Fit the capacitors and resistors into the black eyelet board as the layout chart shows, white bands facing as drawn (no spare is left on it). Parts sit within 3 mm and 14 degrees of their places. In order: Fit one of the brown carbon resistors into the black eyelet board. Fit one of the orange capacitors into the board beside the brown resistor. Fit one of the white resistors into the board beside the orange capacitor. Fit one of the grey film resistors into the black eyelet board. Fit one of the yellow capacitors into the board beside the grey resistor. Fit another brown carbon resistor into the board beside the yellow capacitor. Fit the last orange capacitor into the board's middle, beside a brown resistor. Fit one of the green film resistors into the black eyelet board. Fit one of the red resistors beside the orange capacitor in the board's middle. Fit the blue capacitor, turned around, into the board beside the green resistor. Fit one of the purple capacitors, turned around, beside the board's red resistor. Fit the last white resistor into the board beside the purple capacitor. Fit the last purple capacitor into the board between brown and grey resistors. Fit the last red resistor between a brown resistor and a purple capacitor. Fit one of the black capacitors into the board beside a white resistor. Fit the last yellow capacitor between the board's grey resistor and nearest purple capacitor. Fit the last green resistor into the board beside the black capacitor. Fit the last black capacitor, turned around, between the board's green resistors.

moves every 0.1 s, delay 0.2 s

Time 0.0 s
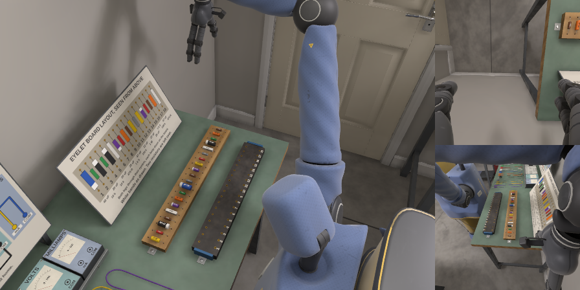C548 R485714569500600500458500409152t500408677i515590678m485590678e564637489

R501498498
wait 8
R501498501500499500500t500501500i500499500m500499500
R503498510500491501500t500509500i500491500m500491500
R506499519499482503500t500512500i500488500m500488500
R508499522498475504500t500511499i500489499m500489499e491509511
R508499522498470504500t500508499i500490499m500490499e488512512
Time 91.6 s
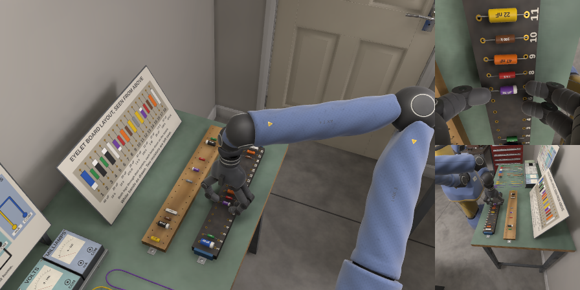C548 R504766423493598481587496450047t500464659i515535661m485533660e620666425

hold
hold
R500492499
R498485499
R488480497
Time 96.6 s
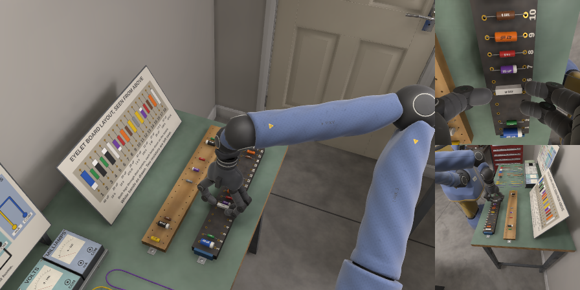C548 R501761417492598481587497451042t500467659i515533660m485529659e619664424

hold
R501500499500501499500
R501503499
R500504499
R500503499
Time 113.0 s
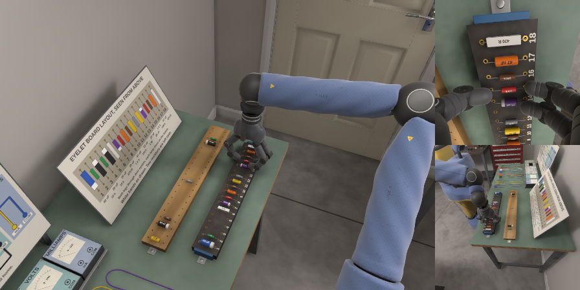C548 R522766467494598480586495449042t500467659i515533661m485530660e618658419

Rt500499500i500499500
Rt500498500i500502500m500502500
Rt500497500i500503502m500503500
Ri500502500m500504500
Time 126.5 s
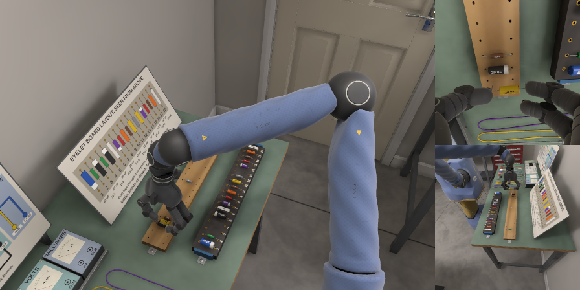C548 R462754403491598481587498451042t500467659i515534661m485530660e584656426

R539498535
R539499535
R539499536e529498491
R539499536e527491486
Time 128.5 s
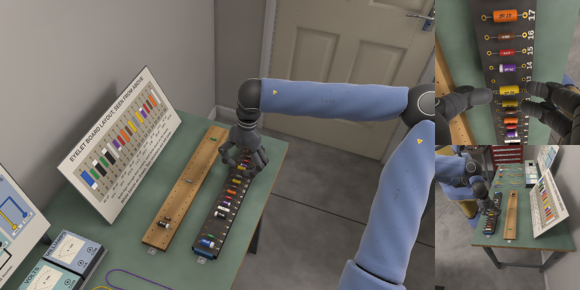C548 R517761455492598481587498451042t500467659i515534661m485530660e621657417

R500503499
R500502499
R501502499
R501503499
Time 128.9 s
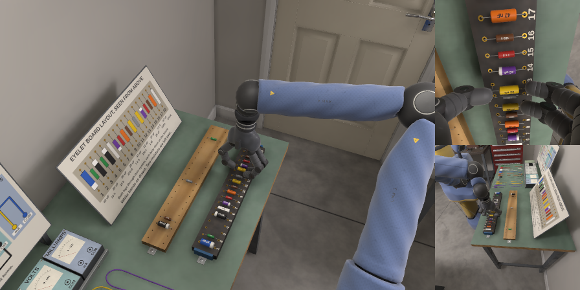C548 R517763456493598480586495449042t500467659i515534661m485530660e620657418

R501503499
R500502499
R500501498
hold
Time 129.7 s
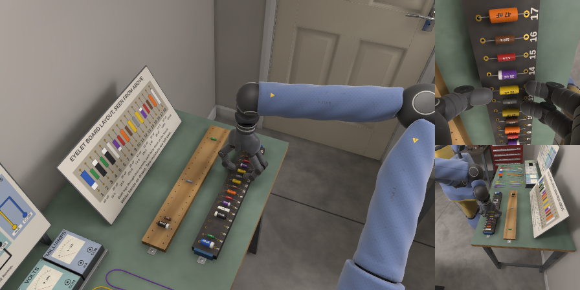C548 R517766456493598480586496449042t500467659i515534661m485530660e620659419

Rt500497500i500502501m500503500
Ri500503503
Rt500497500i500501500m500504500
Ri500500499
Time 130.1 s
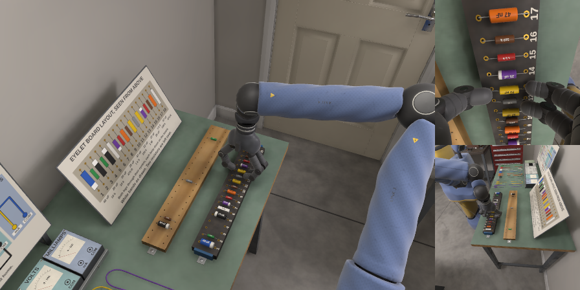C548 R517766456493598480586496449043t500467659i515534661m485531660e620659419

Ri500500498
hold
hold
R500493499
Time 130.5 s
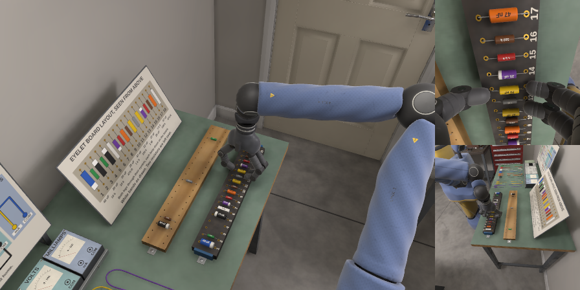C548 R517766456493598480586496449048t500464659i515535660m485534660e620659419

R499487500
R496482505
R492480512
R485484523
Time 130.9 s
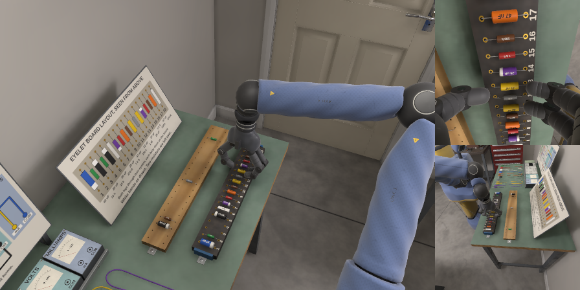C548 R516761457493598480586496449048t500464659i515535660m485534660e619656418

R479491534
R476496538501500501500
R475498539
R475498539501499501500
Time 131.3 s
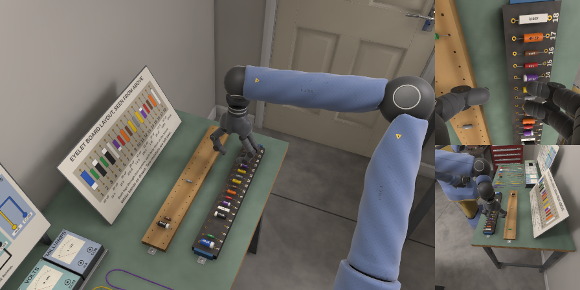C548 R507757470493598480586496449048t500464659i515535660m485534660e603652419

R476499539501499501500
R477504537
R480509532
R487514521
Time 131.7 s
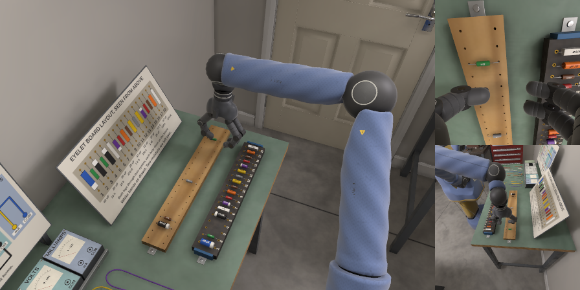C548 R497758488493598480587496450048t500464659i515535660m485534660e583653423

R494517510
R499513502
R501507499
R500503498501500501500
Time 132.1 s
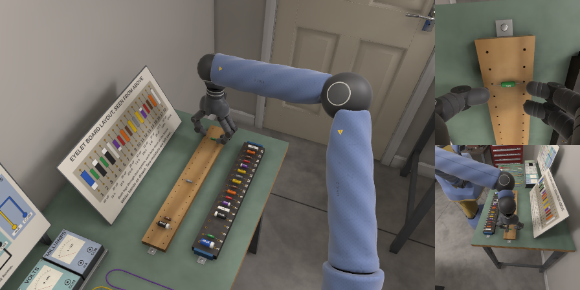C548 R493765494493598480587496450048t500464659i515535660m485534660e577657427

R500502499
R501502499
hold
hold
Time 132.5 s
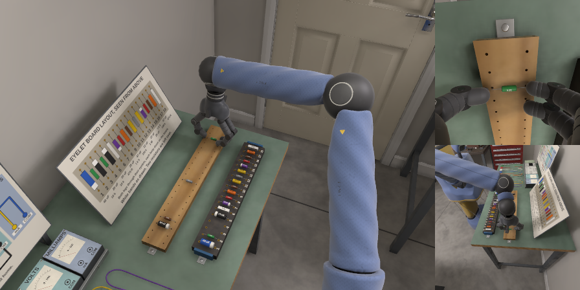C548 R492767494492598481587497450048t500464659i515535660m485534660e578658428

Rt500504499i500496500m500496500
Rt500502500i500499500m500499500
Rt500503500i500498500m500498500
R500499499t500501500
Rt500503499i500496500m500497500
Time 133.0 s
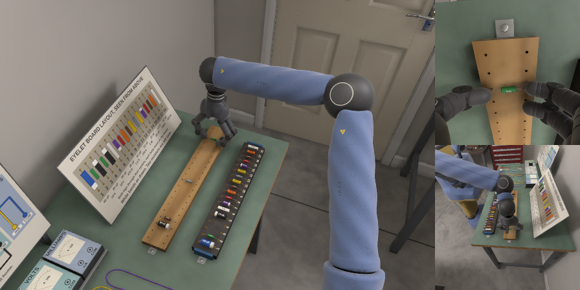C548 R493767494492598481587497450044t500466659i515534660m485532660e578658428

hold
R501498499t500503499
R501496499
R500494499i500495499m500499500
R500490499
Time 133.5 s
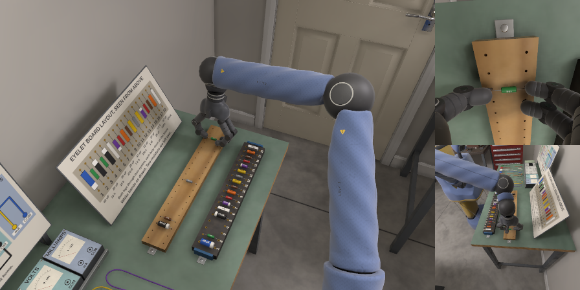C548 R493767494492598481587497450042t500467659i515533660m485530660e578658428

R501486498
R501482495
R501479490
R501478476
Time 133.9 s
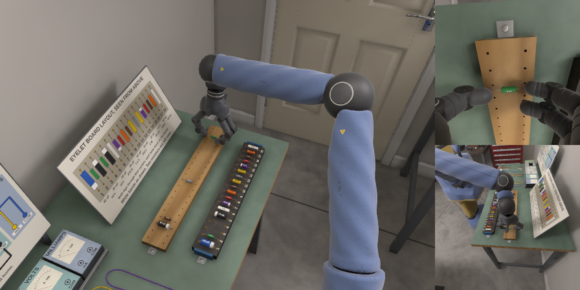C548 R493763494492598481587497450042t500467659i515533661m485529660e578655426

R502481461t500502499
R503488452e529498496
R503495448
R502498447i500496499
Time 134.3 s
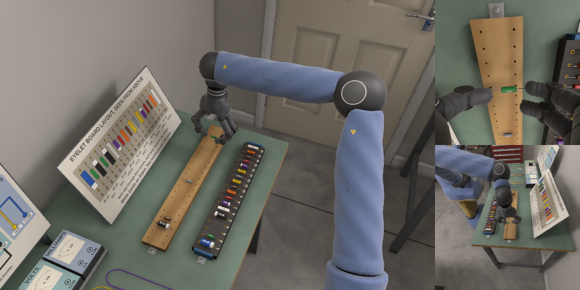C548 R493755482492598482587498450042t500467659i515533661m485529660e588651421

R501499447
R502499446
R502498446t500502500
R503498447m500501500
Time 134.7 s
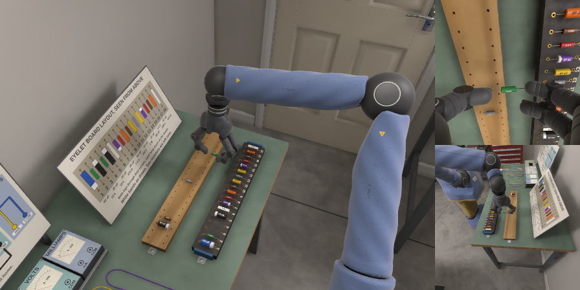C548 R494755459492598482587498450042t500467659i515533661m485529660e601652420

R503499447
R502499447
R502498446
R502499447
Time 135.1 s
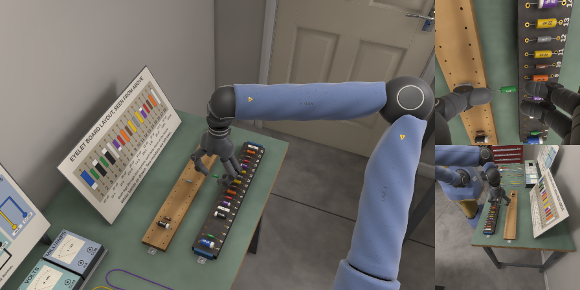C548 R495754436492598482587498450042t500467659i515533661m485530660e610654419

R502501448
R502506454
R502510463
R501513477
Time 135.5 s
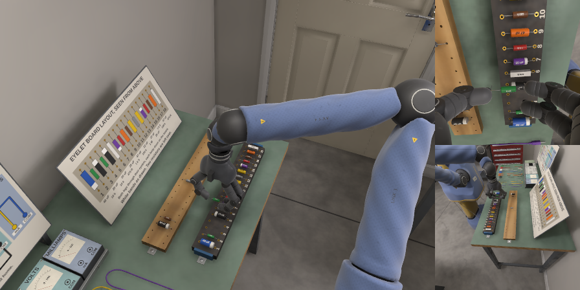C548 R496755414492598482587498450042t500467659i515533661m485530660e615656419

R500513489
R500507496
hold
hold
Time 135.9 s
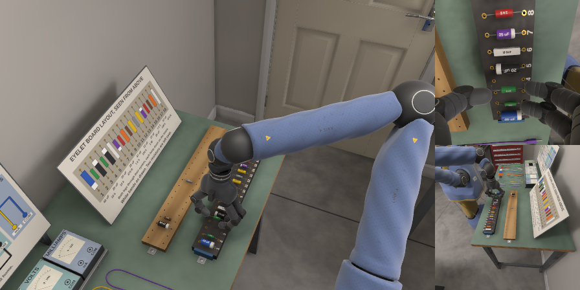C548 R496761405492598482587498450042t500467659i515533661m485530660e614659421

hold
R500499499
R500500499
hold
hold
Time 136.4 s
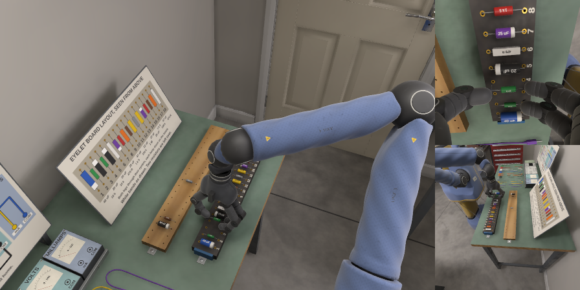C548 R496761405492598481587498450042t500467659i515533661m485530660e614659422

hold
R501501499
R501503499
R501503499
R500502498500501500500
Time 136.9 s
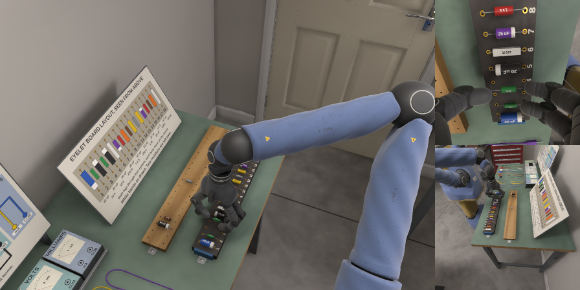C548 R496762405492598481587498450042t500467659i515533661m485530660e615659422

R500502498
R501503499
R501503499
R500503499
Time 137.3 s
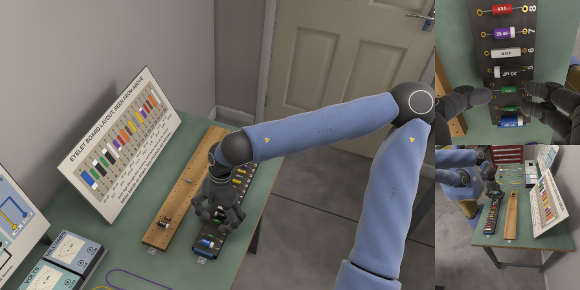C548 R496764405492598481586497450042t500467659i515533661m485530660e614660423

R500502499
R500501499
hold
hold
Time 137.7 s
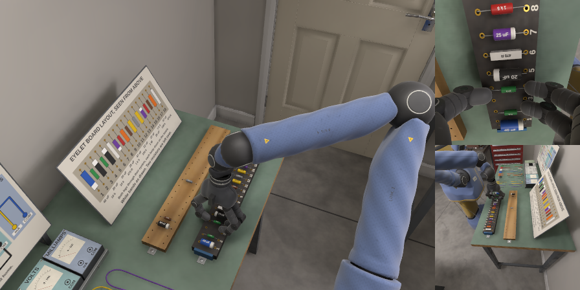C548 R496766405492598481586497450042t500467659i515533661m485530660e614661424

Rt500501499i500497499
Rt500501500i500499500
Rt500499500i500501500m500501500
Rt500498500i500502500m500503500
Rt500497500i500503502
Rt500497500i500503502m500503500
R501499498
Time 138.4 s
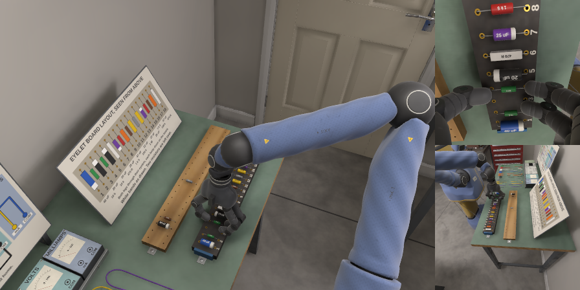C548 R496766405492598481586497450045t500465659i515534661m485531660e614661424

Ri500503502
Ri500504502
hold
Ri500504502
R500499499i500505502
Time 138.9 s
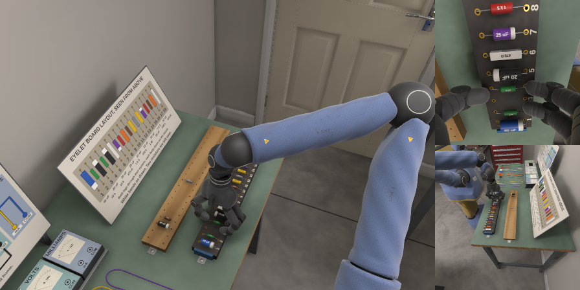C548 R496766405492598481586497450048t500463659i515534662m485534660e614661424

R500494499
R499488498i500505502
R491481498i500499498
R479479498i500496497m500501500
R464485497t500501499
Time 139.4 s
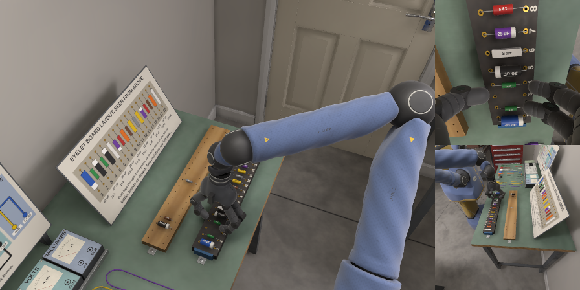C548 R495761405492598481586497450051t500463659i515539663m485534660e613658422

R454492496
R449497497
R449499497500499501500
R451502497
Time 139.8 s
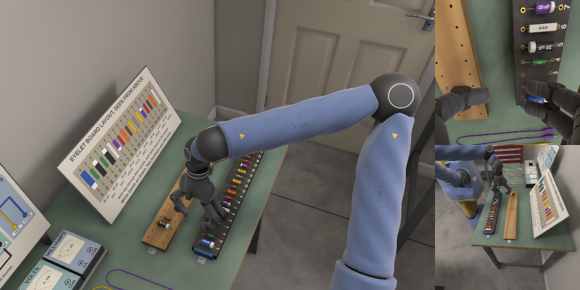C548 R475757404493598481586497450048t500464658i515535661m485534660e593650419

R455506497e458503505
R469512497e471515515
R484517498e485522521
R494513499e495518517
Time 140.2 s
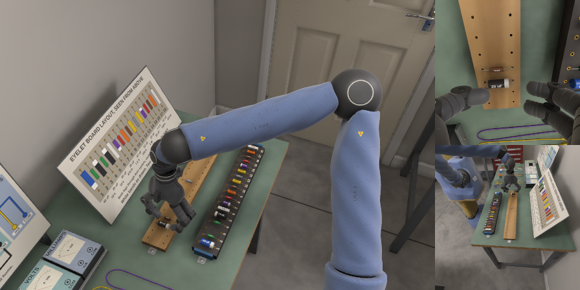C548 R457761403493598481587496451048t500464658i515535661m485535660e574649420

R499508499e499511509
R501504498e500506505
R501503498e500504504
Re500503504
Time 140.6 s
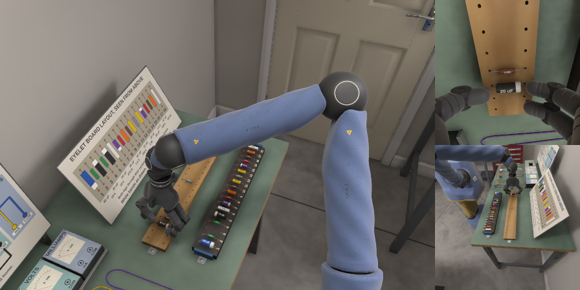C548 R455765403492598481587497451048t500464658i515535661m485535660e572654424

R500501499
hold
R501499499
hold
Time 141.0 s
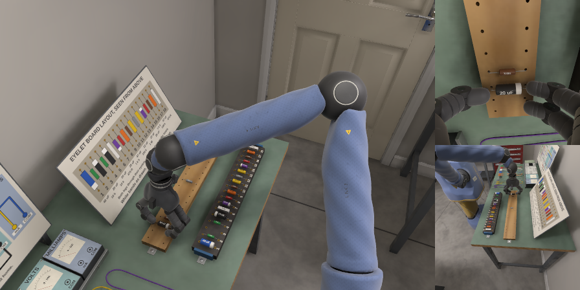C548 R455766403492598481587497451048t500464658i515535661m485535660e572654425

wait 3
Rt500500501i500499500
Rt500502501i500498500m500498500
Rt500503500i500496499m500497500
Rt500501500i500499500m500499500
Rt500502499i500498499m500498500
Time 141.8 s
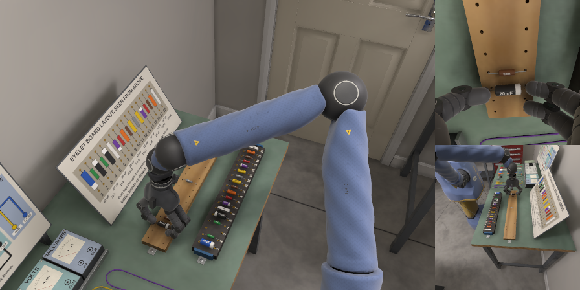C548 R455766403492598481587497451045t500465659i515533660m485533660e572654425

Rm500500501
Rt500504499i500498499m500499500
Rt500505499i500497499m500498499
hold
R500498499
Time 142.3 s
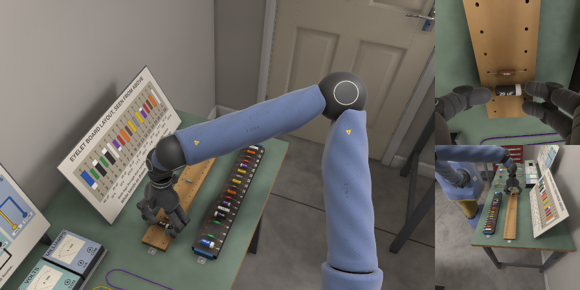C548 R455766403492598481587497451043t500467659i515533660m485532660e572654425

R500497500i500495499
R500495499
R500492499
R500489499
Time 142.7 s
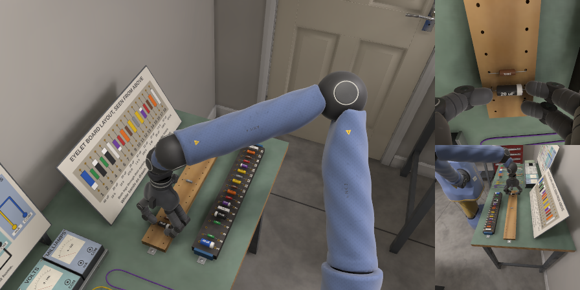C548 R455766404492598481587497451042t500468659i515534661m485530659e572654425

R502485499501502500500
R505481498501505500500
R509480498500513500500
R514483498500526500500
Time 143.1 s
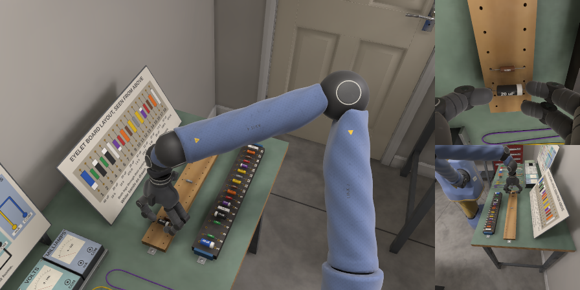C548 R455761404491598482586498448042t500468659i515534661m485530659e575652423

R517488498500534500500
R517491498500536500500
R516494498500536500500e523513508
R515496497501536500500e518511506
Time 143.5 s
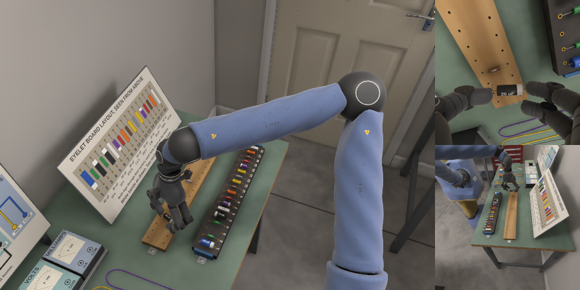C548 R461755403484598486558498419042t500468659i515534661m485530659e587656425

R515498498501536499500
R515498498500535499500
R514498498500535500500
R514498499500536500500
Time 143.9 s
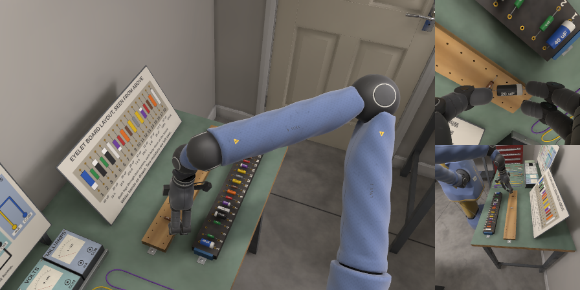C548 R468754403479598497506498400042t500468659i515534661m485530659e594658426

R514499498500536500500
R514499498500535499500e500496497
R515498498500535499500
R514498499500535500500
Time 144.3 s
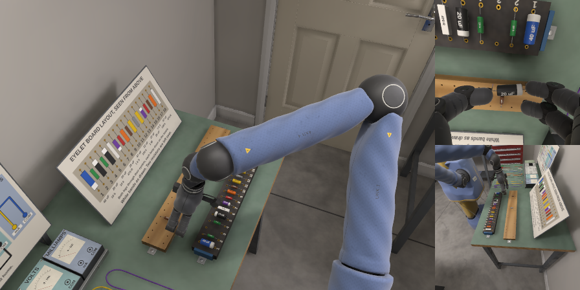C548 R474754404480598508453497412042t500468659i515534661m485530659e596656424

R515498498501536500500
R515499497500536499500
R515499497500535500500e495485487
R516500498500535500500e497480481
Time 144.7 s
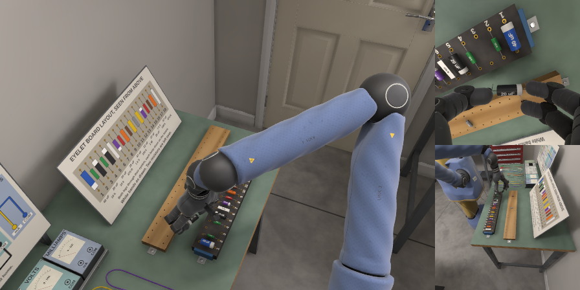C548 R481754404487598517414497449042t500468659i515534661m485530659e595651420

R518500497500535500500
R518500497500535500500
R518503498500535500500
R519507497500535499500
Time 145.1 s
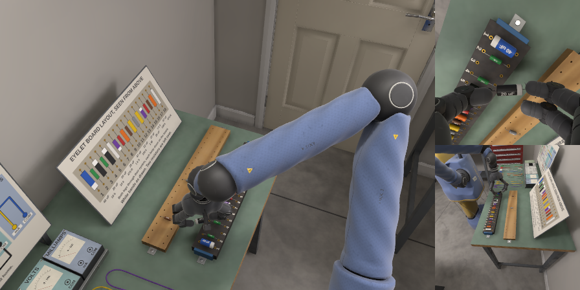C548 R488754403496598521400496501042t500468659i515534661m485530659e593644414

R516510496500528499500
R510512497500517500500
R505510498500508500500
R502504499
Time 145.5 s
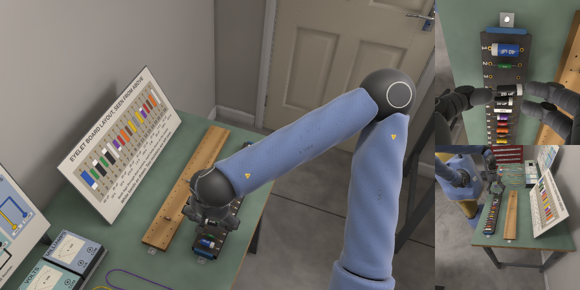C548 R495758402506598520411496546042t500468659i515534661m485530659e591644414

hold
hold
hold
R500501498500499501500
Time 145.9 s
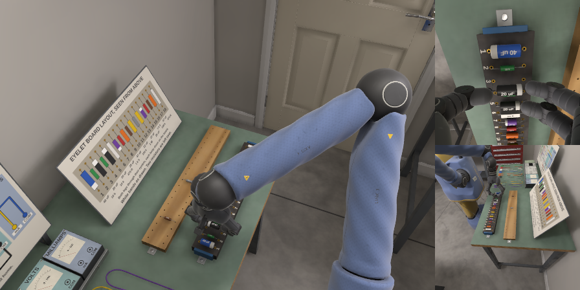C548 R496761402507598520413496549042t500468659i515534661m485530659e591645415

R500504498
R501504498500499500500
R501503499
R500502499
R500503498
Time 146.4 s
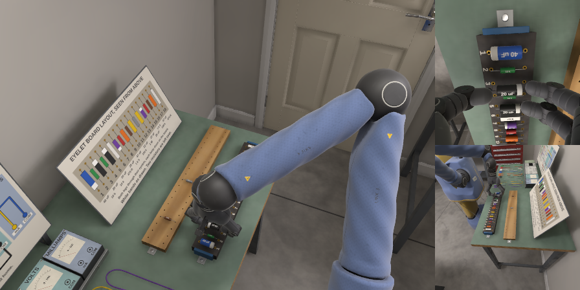C548 R496763402506598519412496548042t500468659i515534661m485530659e591646416

R501503498
R501503498
R500502499
R500501499
